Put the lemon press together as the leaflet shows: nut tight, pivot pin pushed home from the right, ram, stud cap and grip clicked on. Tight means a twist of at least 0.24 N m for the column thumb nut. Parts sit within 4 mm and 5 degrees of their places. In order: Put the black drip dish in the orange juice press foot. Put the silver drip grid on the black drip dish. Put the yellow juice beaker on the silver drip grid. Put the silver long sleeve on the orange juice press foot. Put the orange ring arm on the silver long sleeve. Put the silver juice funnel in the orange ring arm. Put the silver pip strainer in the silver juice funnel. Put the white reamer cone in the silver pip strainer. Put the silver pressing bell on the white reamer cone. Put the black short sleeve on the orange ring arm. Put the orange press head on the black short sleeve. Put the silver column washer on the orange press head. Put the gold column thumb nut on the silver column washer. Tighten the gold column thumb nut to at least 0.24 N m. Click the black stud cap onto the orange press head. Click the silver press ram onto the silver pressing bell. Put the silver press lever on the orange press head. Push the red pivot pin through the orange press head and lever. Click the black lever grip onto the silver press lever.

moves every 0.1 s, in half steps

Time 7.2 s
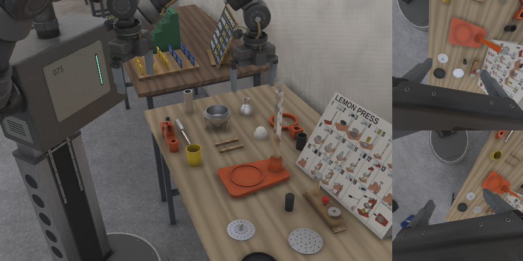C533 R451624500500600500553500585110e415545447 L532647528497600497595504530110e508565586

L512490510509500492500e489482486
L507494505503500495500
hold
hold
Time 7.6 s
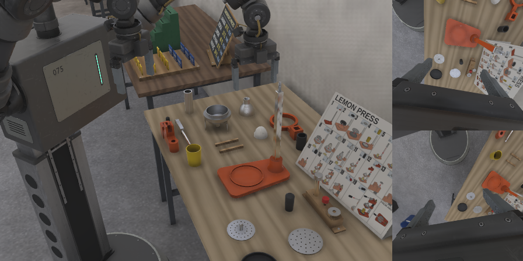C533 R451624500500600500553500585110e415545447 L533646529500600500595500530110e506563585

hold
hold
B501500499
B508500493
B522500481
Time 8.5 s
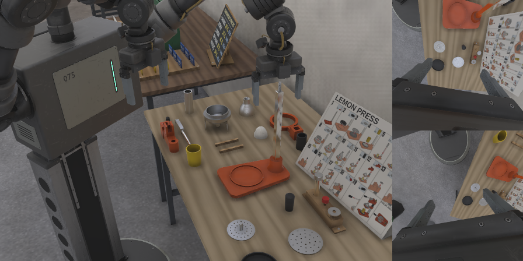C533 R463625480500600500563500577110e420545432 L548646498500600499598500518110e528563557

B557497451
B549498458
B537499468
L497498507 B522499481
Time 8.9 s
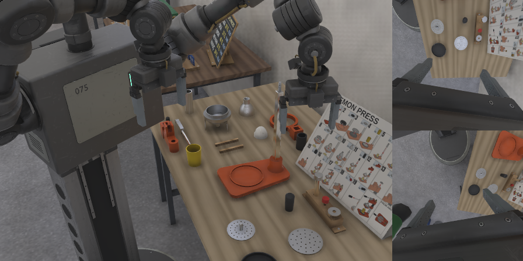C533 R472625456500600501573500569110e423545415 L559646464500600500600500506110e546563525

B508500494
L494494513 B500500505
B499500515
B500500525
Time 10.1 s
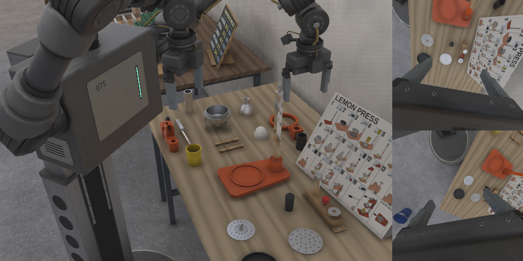C533 R486624478500600500547500588110e454545422 L566646513500600500593500537110e535563567

B500500582
B500500584
B500500585
R498500500 B500500585
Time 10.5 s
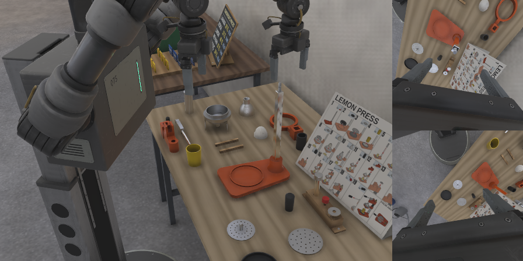C533 R491624497500600500524500597110e473545435 L560646551500600500581500559110e517563595

B500500584
B500500583
B500500579
B500500575
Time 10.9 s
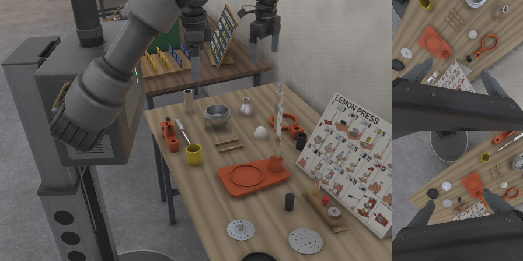C533 R491624516500600500501500600110e489545452 L545646585500600500565500576110e493563617

B500500571
B500500566
B500500559
B500500552
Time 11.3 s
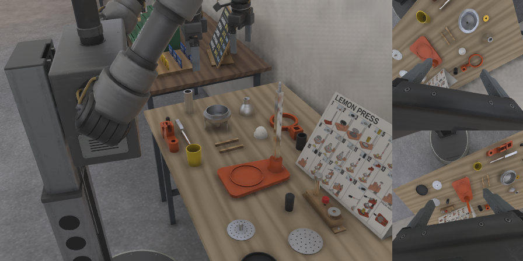C533 R488624531500600500481500598110e498545468 L528646609500600500549500587110e470563631

B500500544
R501500496 L502500498 B500500536
B500500527
B500500517
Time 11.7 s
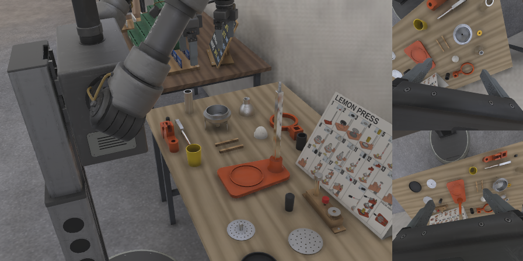C533 R485624539500600500470500596110e502545477 L516646621500600500539500592110e456563636

L503498495 B500500509
hold
hold
hold
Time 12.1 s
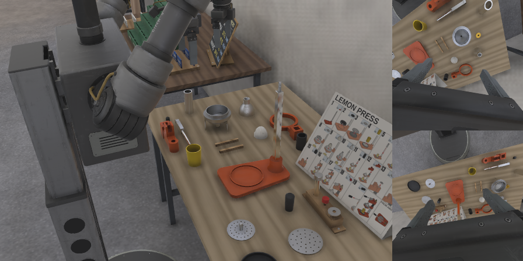C533 R484624540500600500469500595110e502545479 L514646622500600500537500593110e454563637

hold
hold
R500506500 L500506500
R500518500e500518500 L500518500e500518500
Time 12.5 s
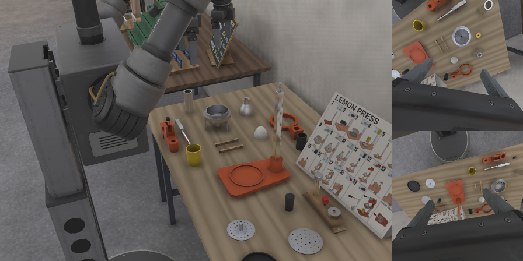C533 R484625540500600500469500595110e503545479 L514646622500600500537500593110e454563637

R500536500e500536500 L500534500e500536500
R500548500e502548502 L500548500e500548502
R500552500e505548503 L500554500e503548504
R500548500e502544502 L500548500e502544502
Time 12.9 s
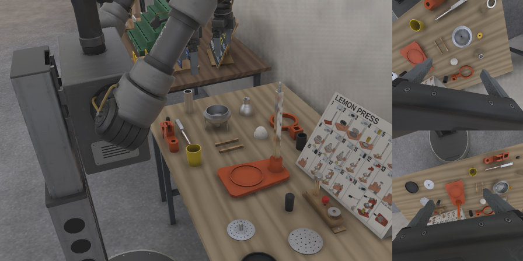C533 R484634540500600500469500595110e503554479 L514656622500600500537500593110e455572637

R500544498e500542500 L500542500e500542500
R500540498e498542498 L500540498e500542500
R500540498e500542498 L500540498e500542500
R500538500e498540498 L500538500e500540498
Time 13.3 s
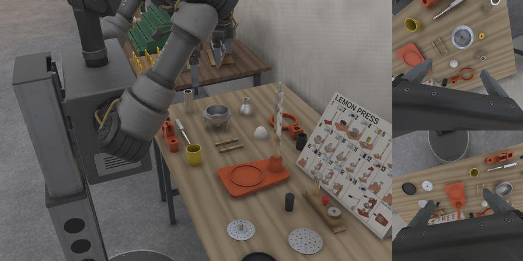C533 R484643540500600500469500595110e503562479 L514665622500600500537500593110e455581637

R500530500e493536497 L500530500e497534494
Re493522497 Le497520496
hold
hold
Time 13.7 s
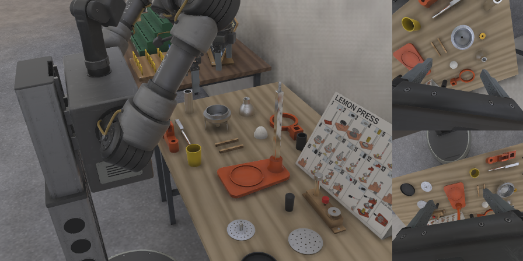C533 R484647540500600500469500595110e502567478 L514668622500600500537500593110e454586637

hold
hold
R509510492500502500460 L494512491496506501470
R519522482500506500460 L486522480492514499500
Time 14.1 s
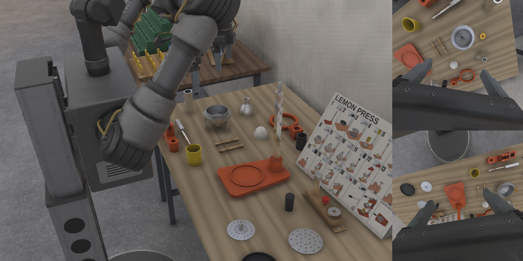C533 R485647540500600500469500595110e503568478 L514669621500600499539501592110e454586637

R536538465500512500460 L478536467490524500500
R550554451500516500460 L473546460486530498500
R561562443500520500460 L470550457484534499500e489550543
R563566440500522500460 L470550455483534497500e489552543
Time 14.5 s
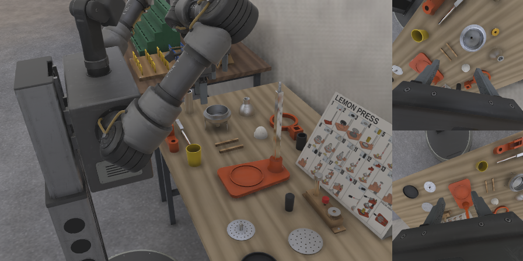C533 R494658531500600500480500598053e513574471 L509678614500599489556509582080e452593644

R565568440500522500471 L468550455483534495500e490544534
R564568438500520500500 L468550455481532495500e489538528
R562568436500520498500 L468550455483532495500
R560566437500520498500 L468550455483532493500
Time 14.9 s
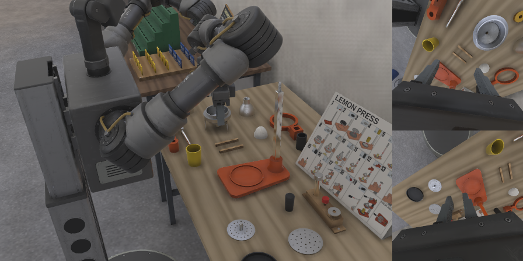C533 R508672518500600500495500600024e524584460 L502689604499597477575516565080e450602650

R558566435500522500500 L468548457482532491500
R553568432500522500500e534548441 L468550457482532491500
R547566431500520498500 L468548457482532491500
R544566427500520498500 L468550455482532489500
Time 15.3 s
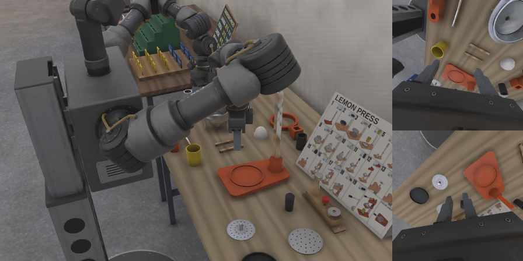C533 R519686504500600500511500599024e532594447 L495699595499594465589517543080e449611655

R539568424500522500500 L468550455483532487500
R535568421500522500500 L468550455483530487500
R530568418500520500500 L468548457483530487500
R524566417500520498500e503552426 L468548457481530485500e500546510
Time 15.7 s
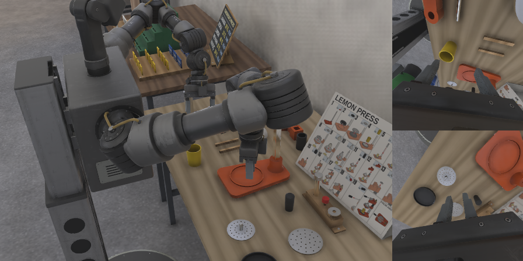C533 R526701487499600501526500597024e536607432 L489709586498589455597512520080e449621658

R522566415500522498500e497552423 L468548457481528485500
R520566415500522500500e491554424 L468546459483526485500
R522568415500520500500 L476538466487522486500
R521568413500520500500 L481528475490516490500
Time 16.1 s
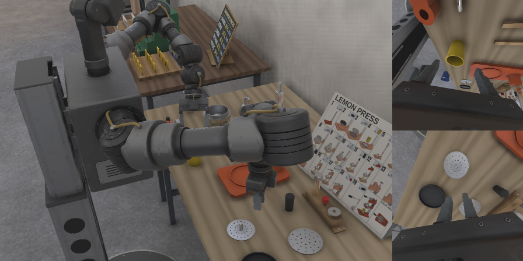C533 R531715470500600501540500591024e534618415 L482719577498583445600503500080e450631659

R520564417498520500500 L489514486495508495500
R517560424498520498500
R512544443500514498500
R508528464500508500500
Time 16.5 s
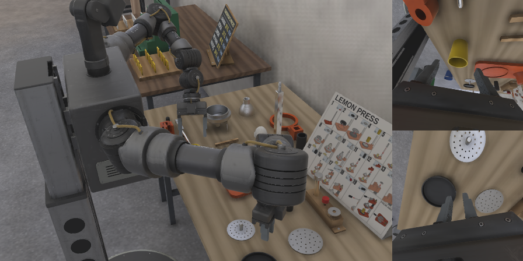C533 R534727454500600500552500585024e529629401 L481721576498582443600500496080e450633659

R505512483500504500500
hold
hold
hold
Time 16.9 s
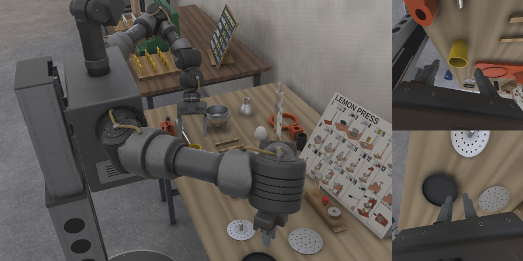C533 R535729452500600500554500584024e528630399 L481721576498582443600500496080e450633659

hold
hold
R500510502
R498520502
R498538500e504536499
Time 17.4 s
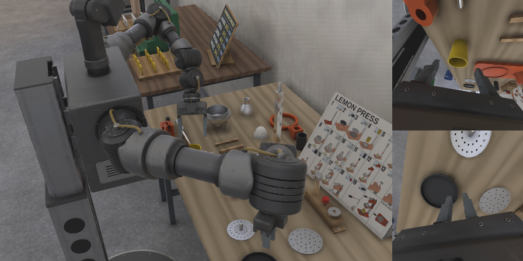C533 R535731452500600500553500585024e529631400 L481721576498582443600500496080e450633659

R498550500
R498554498
R498546500
R498534500
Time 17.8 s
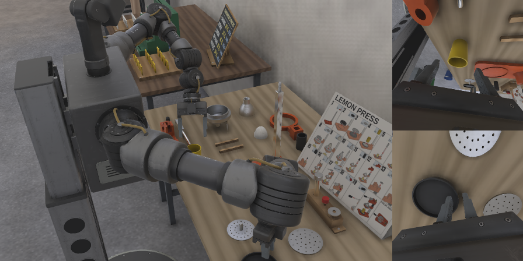C533 R534742452500600500553500585024e530639401 L481721576498582443600500496080e450633659

R498524500
hold
R500504500
hold
R500500500500500500476
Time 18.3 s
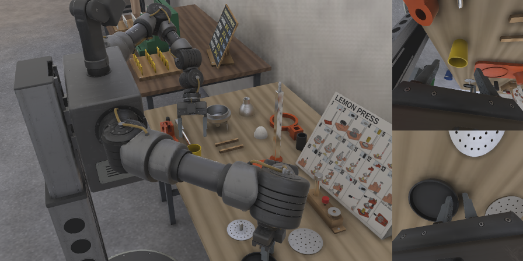C533 R534744452500600500553500585024e530642401 L481721576498582443600500496080e450633659

hold
hold
hold
hold
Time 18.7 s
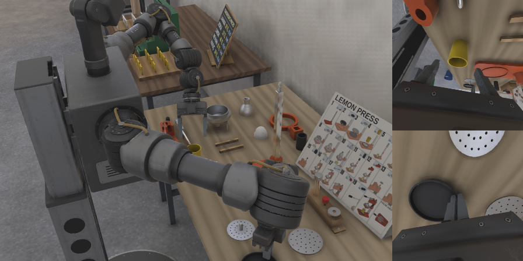C533 R534744452500600500553500584003e530642401 L481721576498582443600500496080e450633659

hold
R500494500
R500484500
R500472500
R498460500
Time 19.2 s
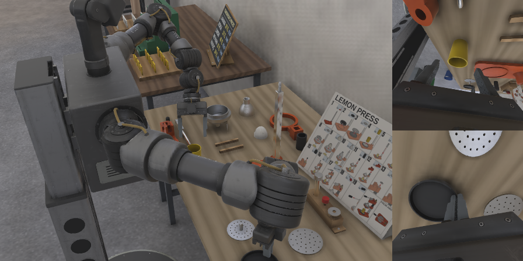C533 R534741452500600500553500585003e530640401 L481721576498582443600500496080e450633659

R498464502
R500480500
hold
hold
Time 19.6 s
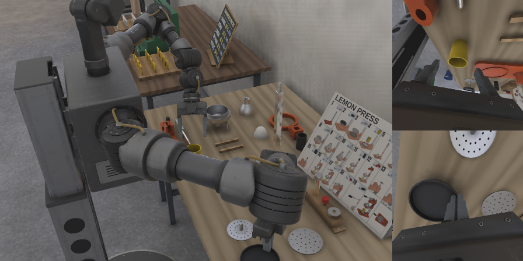C533 R534736452500600500553500585003e529637400 L481721576498582443600500496080e450633659

hold
R498498514
R498494535500498500500
R499486565e534488563
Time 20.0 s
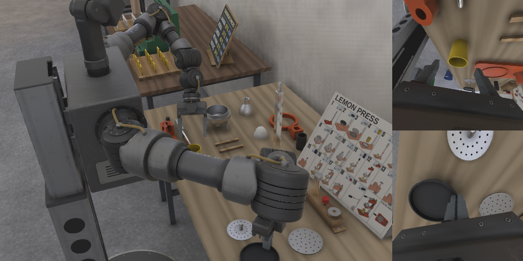C533 R534736455500600500553500585003e531637403 L481721575498582443600500496080e450633659

R502480589500498500500e542484588
R500478604500496500500e543482606
R499478610
R499480610500496500500
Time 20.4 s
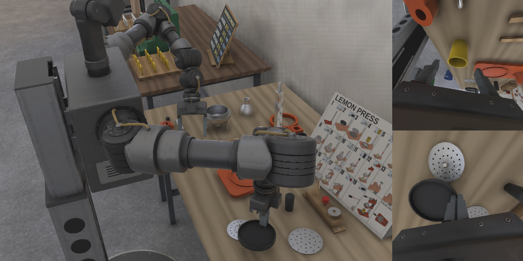C533 R534732476500600500551500586003e539633423 L481721576498582443600500496080e450633659

R499480612
R499486612502498500500
R499492612502496500500
R499496612
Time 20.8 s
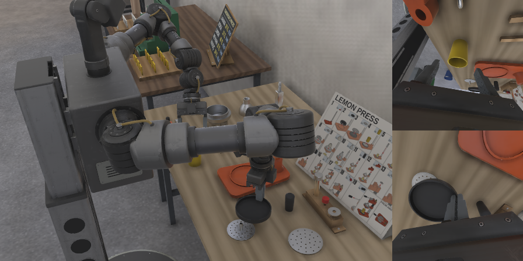C533 R534729499500600500549500587003e543632446 L481721576498582443600500496080e450633659

R499500612500496498500e498498614
R499504610
R499508612500496500500
R499514612 L500500500
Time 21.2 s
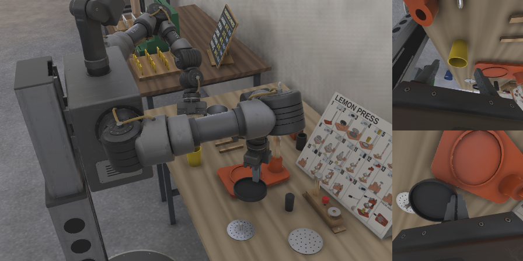C533 R534730523500600500547500588003e542633469 L481721576498582443600500496080e450633659

R499514612502496500500
R499516608
R499514600
R499510575500498498500
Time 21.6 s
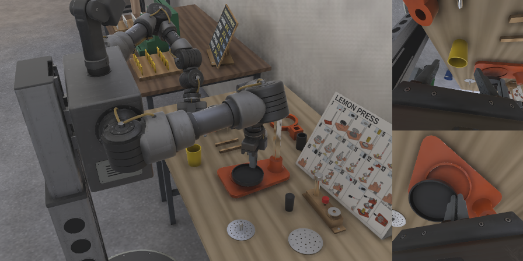C533 R534733545500600500546500589003e535637490 L481721576498582443600500496080e450633659

R500506549
R502502520
R501500504
hold
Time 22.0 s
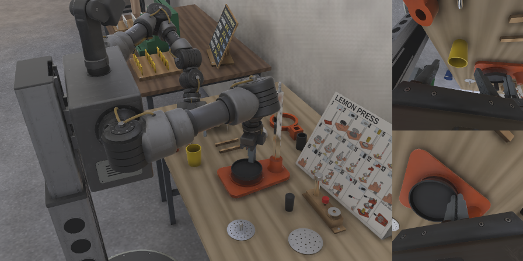C533 R534734552501600500545500589003e532638497 L481721576498582443600500496080e450633659

hold
R500504500
R500512498500498502500
R500520498
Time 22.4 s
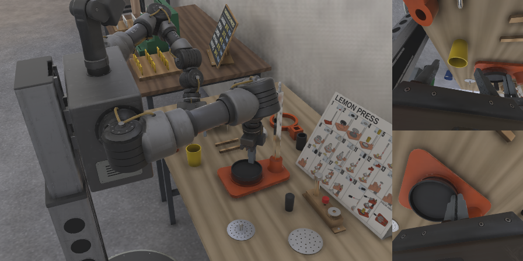C533 R534735552500600500544500590003e532639497 L481721576498582443600500496080e450633659

R500526498
R498522500
R498514500
R500506500
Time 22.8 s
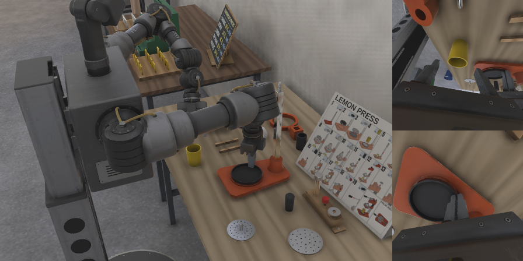C533 R534740552500600500544500590003e532642497 L481721576498582443600500496080e450633659

hold
hold
R500502498500500500511
hold
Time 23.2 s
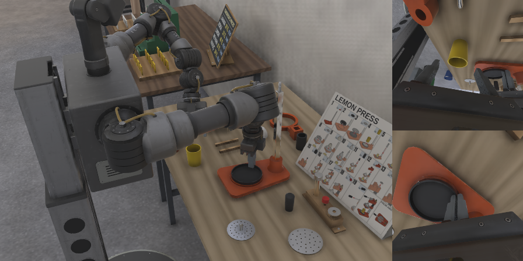C533 R534740552500600500544500590003e532642497 L481721576498582443600500496080e450633659

hold
hold
R500496500
R500480500
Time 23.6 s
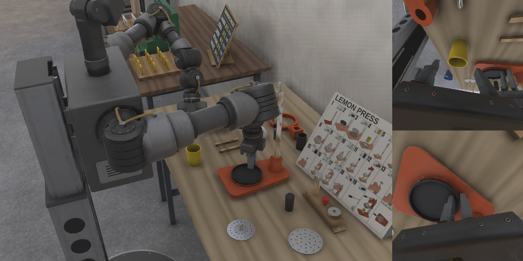C533 R534740551500600500544500590014e532643497 L481721576498582443600500496080e450633659

R500460498500502500500
R501442482500504500500
R501438459500508500540
R504444428500512500540
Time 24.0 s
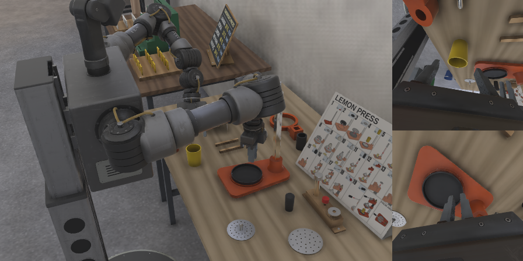C533 R534728546500600500548500588021e535635492 L481721576498582443600500496080e450633659

R504456406500518500540
R504462394500520500540e531462397
R505464391500520500540e521448399
R507468393498520502540e514456404
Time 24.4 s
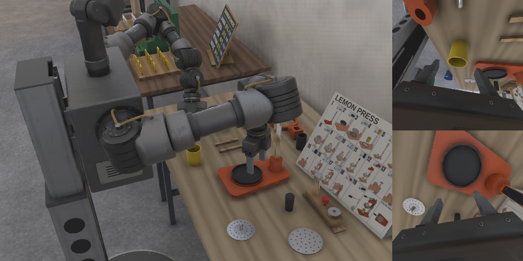C533 R535720524501600501559499580078e541626471 L481721576498582443600500496080e450633659

R512472394498520502539e511470399
R518484397498520502500e507484401
R525494402500520500500
R534502405500520500500
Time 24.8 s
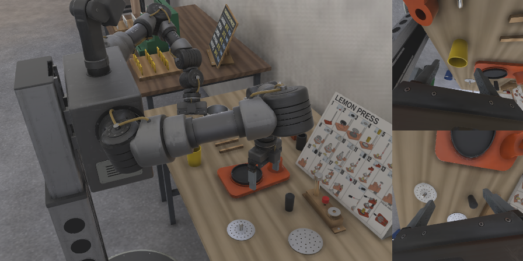C533 R540717503500600501571499571110e542622450 L481721576498582443600500496080e450633659

R541508408498520500500
R549518410498520500500
R556526413500520500500
R560534414500520500500
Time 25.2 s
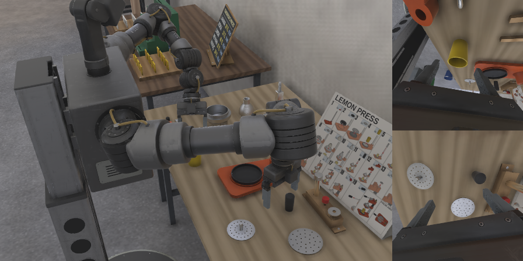C533 R550721484500600500580500560110e541625432 L481721576498582443600500496080e450633659

R562536416500520500500
R561538420500518500500
R558534425500516500500
R543526444498514498500
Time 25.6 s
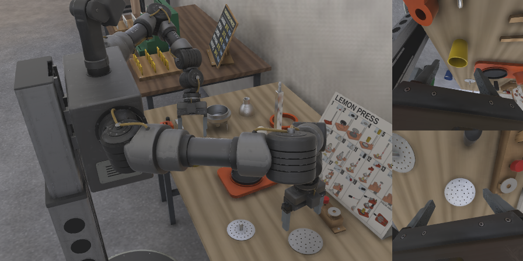C533 R563729468499600501587500549110e538631420 L481721576498582443600500496080e450633659

R528516465498510498500
R514506485
R503502495
hold
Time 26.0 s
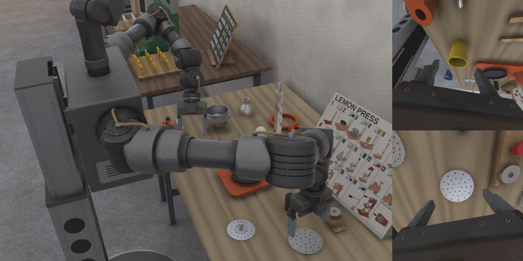C533 R565730465500600500589500546110e538633419 L481721576498582443600500496080e450633659

hold
R496522503 L501508494
R495544505 L500516488
R496560503 L500530478498500498500
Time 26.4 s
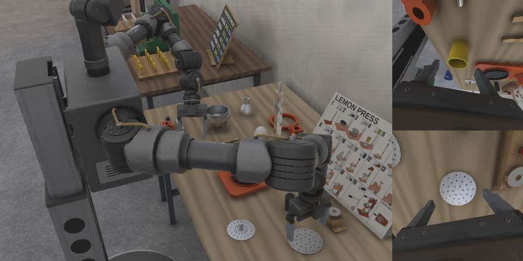C533 R564736465500600500589500546110e538635419 L481723574498582443600500496080e452634659

R500562502502498500500 L500542467
R500550500 L500544465
R500532500 L501538469
R500516500 L498528480
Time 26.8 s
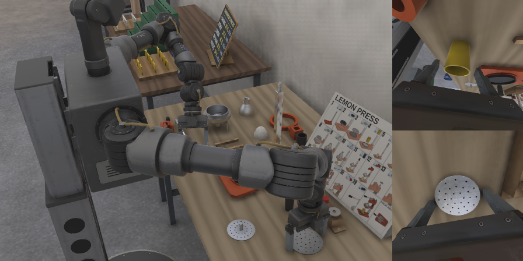C533 R565746465500600500588500547110e539642421 L481732567498582442600500496080e458642656

L498520486
L499510494
hold
hold
R500498498500500500460 L500500500500502500474
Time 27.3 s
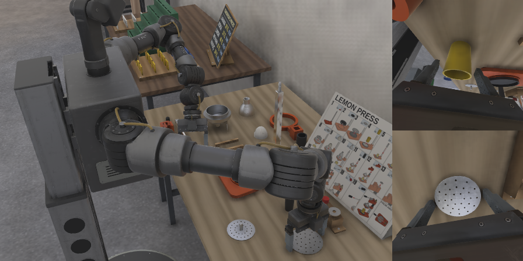C533 R564746465500600500588500547110e539643421 L481734566498582442600500496080e459644655

R500498498500500500460
R500500500500500500460 L500500500500500500500
R500500500500500500490
R500498500500500500490 L500498500
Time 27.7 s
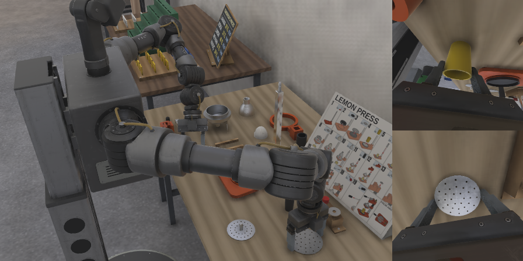C533 R564746465500600500588500547099e539642421 L481734566498582442600500496057e459644655

R500490500500500500490 L500488500
R500480500 L500478500500500500497
R500466500 L498466500
R500460500 L498460500e496464503
